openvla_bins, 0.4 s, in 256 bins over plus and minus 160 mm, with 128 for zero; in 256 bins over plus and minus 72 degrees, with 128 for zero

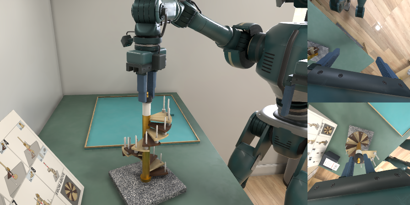R -19 -19 615, -3 93 37, 55 -29 78, 28. L 348 37 501, -2 93 37, 63 30 -72, 110. Base. Camera 504, 2 -93 -37

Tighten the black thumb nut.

128 128 128 128 118 124 43 128 128 128 128 128 128 255 128 128 128
